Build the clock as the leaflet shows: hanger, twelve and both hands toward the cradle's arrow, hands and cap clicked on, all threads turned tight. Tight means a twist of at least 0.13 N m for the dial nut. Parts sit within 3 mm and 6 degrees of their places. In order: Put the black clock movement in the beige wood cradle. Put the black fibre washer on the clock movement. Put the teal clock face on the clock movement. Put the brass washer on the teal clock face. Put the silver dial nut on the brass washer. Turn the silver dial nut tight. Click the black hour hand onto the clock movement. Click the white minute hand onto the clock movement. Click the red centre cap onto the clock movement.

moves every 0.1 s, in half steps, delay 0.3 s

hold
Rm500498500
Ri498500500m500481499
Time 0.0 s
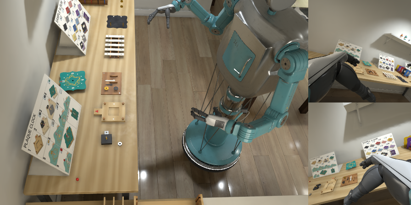C552 R526755592474553419406504533096t515488623i521606624m504606625e621772619 L580766449470540587595516526096t515512623i521394624m504394625e672776453

Ri496500500m500456485
Ri495500500m501444462
Rm502458456
Ri498500500m502481468
hold
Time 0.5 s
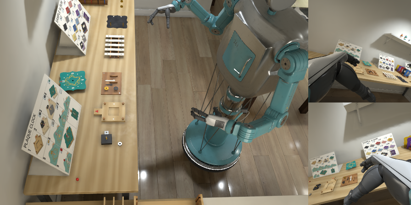C552 R526755592474553419406504533086t515488623i518605624m504574618e621772619 L580766449470540587595516526096t515512623i521394624m504394625e672776453

Rm501498493
Ri499499500m500500495
R500504482509498498500t500506501i499494501 L497496489489490495500
R500510451522494495500t500511501i500489501 L493488471471476485500
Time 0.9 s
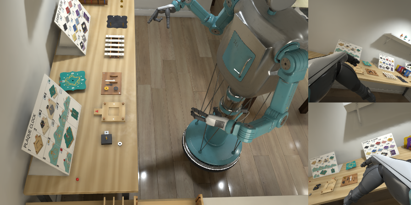C552 R526755592474553419406504533071t515488623i516605624m506544579e621772619 L580766449470540587595516526096t515512623i521394624m504394625e672776453

R498518417535488492500t500512501i500492501 L489484460458466477500
R495524392546484491500t500506500i500494500 L488484458454464477500e499490471
R494528379550484490500t500505500i500495500 L490486467465472483500
R495528377552484490500t500505501i500493501e393486466
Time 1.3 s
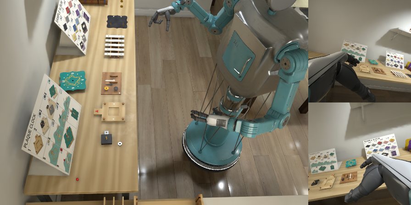C552 R526757585478562425405503530059t515496624i515596625m506544574e619772620 L578765445464554576593513535096t515512623i521394624m504394625e673775450

R497528376552484488500t500516501i500484501m500500497e387484440 L499498496496496499500
R497528376552484488500t500501500i500499500m500499500
R498530374553482492500i500504499m500500501
R500532372554482497500
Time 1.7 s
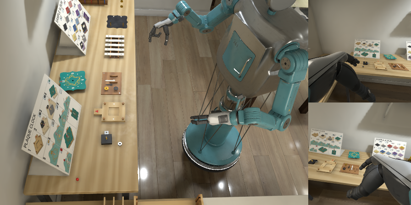C552 R525764560491587451402501519048t515503625i515589626m506544574e601769617 L577763439459571557588512547096t515512623i521394624m504394625e672774446

R502532373554482499500
R503532371553482501500
R501534370553482501500
R500536372551482500500
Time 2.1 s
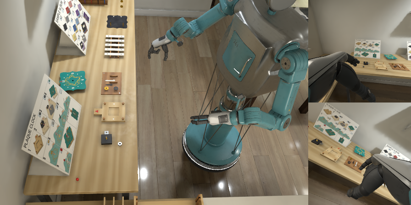C552 R525772535499599489400500508048t515504625i515590625m506544574e580764596 L577763439459571557587512547096t515512623i521394624m504394625e672774446

R501532385545484501500
R502526406537486501500e499440395
R502518441522490501500e497452436
R502510476508496500500e498480475 L500500502
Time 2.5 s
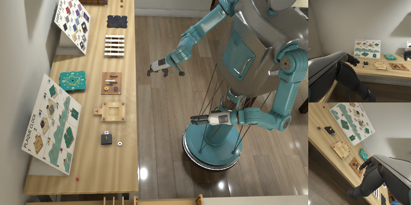C552 R525779509498596529400500495049t515503624i515590625m506544575e572754567 L577763439459571557587512547096t515512623i521394624m504394625e672774446

Re499498498
hold
hold
R500502500 B503501500
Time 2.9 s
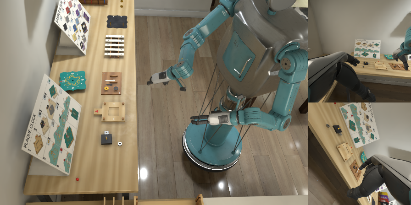C552 R525781499496590543400500490049t515503624i515590625m506544575e572745551 L577763439459571557587512547096t515512623i521394624m504394625e672774446

B510504500
B520509501
B530513501
B539517501
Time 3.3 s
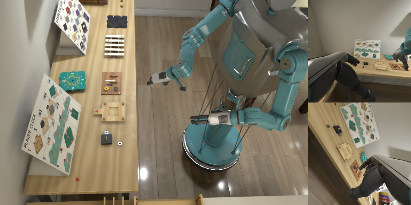C552 R525781499496591542400500490049t515503624i515590625m506544575e571745551 L576763438459571557587513547096t515512623i521394624m504394625e672774446

B546520501
B551522501
B555524502
B558525502
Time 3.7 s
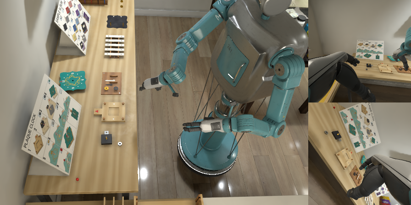C552 R513781487496591542401500490049t515503624i515590625m506544575e561745542 L565763427459571557587513547096t515512623i521394624m504394625e663774436

B560525502
B559525501
B556524501
B552523502
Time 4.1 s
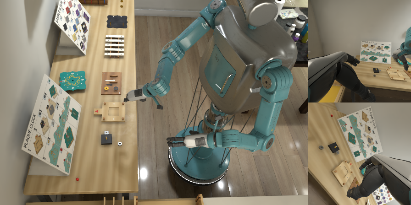C552 R494781467496591542401500489049t515503624i515590625m506544575e543745522 L546763407459571557587513548096t515512623i521394624m504394625e644774418

B546520502
B539517501
B532513501
B523509500
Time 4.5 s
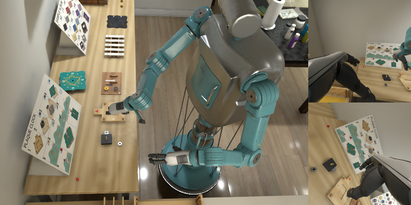C552 R475782447496591542401500489049t515503624i515590625m506544575e523745503 L527763388458571557587512548096t515512623i521394624m504394625e625774398

B512505500
hold
hold
hold
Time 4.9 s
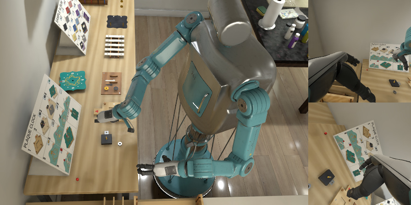C552 R465782437496591542401500489049t515503624i515590625m506544575e512745491 L517763378458571557587512548096t515512623i521394624m504394625e614774387

hold
hold
hold
hold
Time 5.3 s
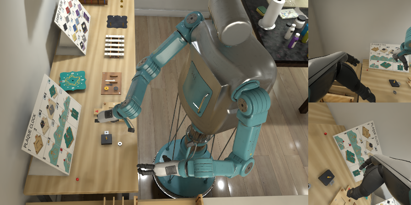C552 R466781438495591542401500489049t515503624i515590625m506544575e511745491 L518763378458571556587513548096t515512623i521394624m504394625e614774386

R500502500 L500502500
R500512500e507520496 L498512500e509506488
R500526500e512542495 L500526500e518514478
R500540500e512556493 L500540498e520526476
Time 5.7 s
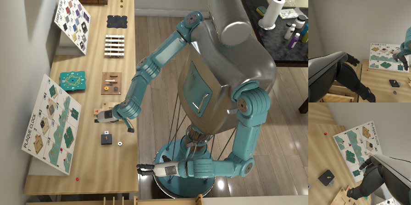C552 R466782438495591542401500489049t515503624i515590625m506544575e511745491 L518763378458571557587513548096t515512623i521394624m504394625e614774386

R498550500e512560493 L499548498e519530480
R500554500e512560493 L500552500e518532484
R500546500500500500500e508556494 L500546500e514534487
R500544500e505554495 L500544500e509534488
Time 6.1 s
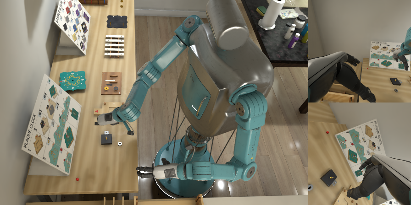C552 R465788438496591542401500489049t515503624i515590625m506544575e513752490 L518770378458571556587512548096t515512623i521394624m504394625e617777383

R500542500e505554495 L500544500e509534488
R500542500e505554495 L500542500e507534487
R500542498e505554495 L500542500e508534485
R500542500e503554495 L500542500e508534485
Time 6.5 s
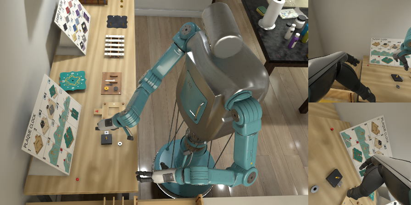C552 R465799438496591542401501489049t515503624i515590625m506544575e515765488 L518780378458571557587512548096t515512623i521394624m504394625e620784380

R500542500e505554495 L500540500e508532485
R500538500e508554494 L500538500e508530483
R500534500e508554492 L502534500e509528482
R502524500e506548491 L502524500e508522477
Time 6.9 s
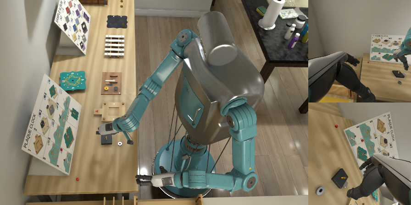C552 R465808437496591542401501489049t515503624i515590625m506544575e516777488 L518789378458571556587512548096t515512623i521394624m504394625e622791377

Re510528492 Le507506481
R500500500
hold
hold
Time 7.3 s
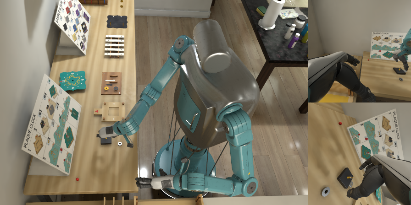C552 R466814437496591542401501489049t515503624i515590625m506544575e517788486 L518796378458571557587512548096t515512623i521394624m504394625e624797373

hold
R456506520500496502500e462492528
R414512539500492502500e427478554
R411524542500492500500e429472555
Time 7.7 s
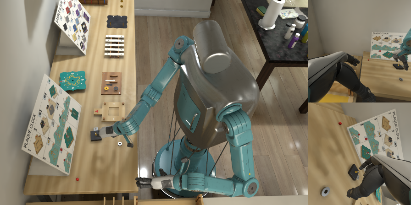C552 R466814437496591542401501489049t515503624i515590625m506544575e518789485 L518795378458571557587512548096t515512623i521394624m504394625e624797372

R435530531500494500500e453478542
R467522517e476490523
hold
hold
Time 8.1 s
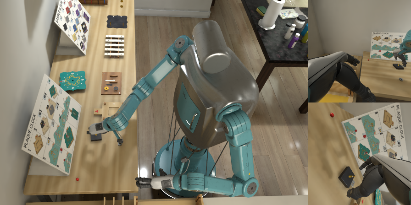C552 R451818444493590542401500484049t515503624i515590625m506544575e507785493 L518795378458571557587512548096t515512623i521394624m504394625e624797372

hold
R500508500
R498518500
R500528500
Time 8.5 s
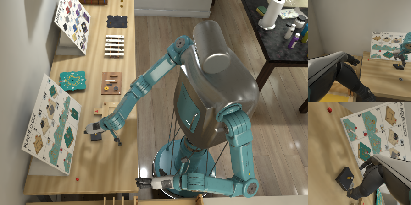C552 R448819445492590542401500483049t515503624i515590625m506544575e504784496 L518795378458571557587512548096t515512623i521394624m504394625e624797372

R500532500499500498500
R500530498
R500524500
R500518500
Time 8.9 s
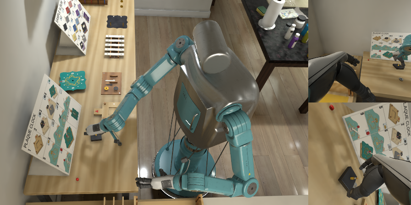C552 R448824445493591542401500483049t515503624i515590625m506544575e505785496 L518796378458571557587512548096t515512623i521394624m504394625e624797372

R500514500
R500508500
hold
hold
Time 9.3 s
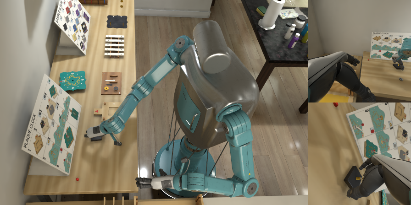C552 R448828445493591541401501483049t515503624i515590625m506544575e506786496 L518796378458571557587512548096t515512623i521394624m504394625e624797372

Rt500505500i500494500
hold
Ri500494500
Rt500504500i500494500
Rt500504500i500495500
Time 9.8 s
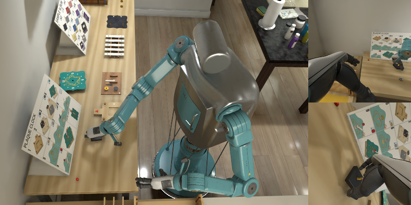C552 R448829445493591541401500483045t515505624i515587625m506544575e507786496 L518796378458571557587512548096t515512623i521394624m504394625e624797372

Ri500495500
Rt500499500i500495500
Ri500495500
Rt500501500i500499500
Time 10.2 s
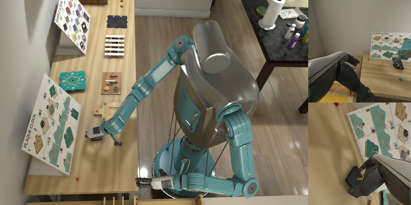C552 R448829445493591541401500483038t516510624i515581625m506544575e507786496 L518796378458571557587512548096t515512623i521394624m504394625e624797372

Rt500508500i500496500m500500498
Rt500514499i501492499m500500497
Rt500515499i501488499m500500497
Rt500513499i501488498m500500497
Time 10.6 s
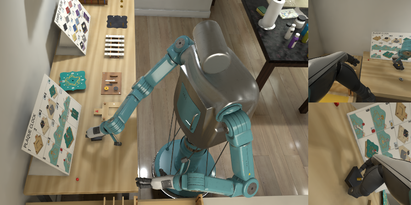C552 R448829445493591541401500483037t515508624i515578625m506544575e507786496 L518796378458571557587512548096t515512623i521394624m504394625e624797372

Rt501514499i502485498m500500497
Rm500500497
Ri501486498m500500497
hold
R500498500m500500497
R500494500
